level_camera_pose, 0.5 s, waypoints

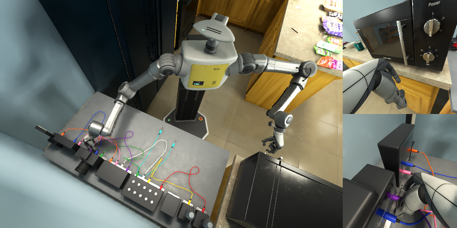R -519 1181 337, 11 84 -54, -86 35 37, 0, tips 18 42 122, 19 64 122, 7 48 68, -11 47 60. L 677 1067 329, -36 93 -12, -32 0 95, 10, tips 17 -32 123, 18 -70 124, 7 -47 81, -11 -43 71. Base. Camera 1229, 3 88 47, 100 -4 0
R370795334511584446414535537000t500500500i500500500m500500500r500500500 L669767332464593488468500595010t500500500i500500500m500500500r500500500 B500500500

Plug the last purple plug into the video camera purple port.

R370795334511583446414535537000t505535477i509463472 L669767332465593488468500595011
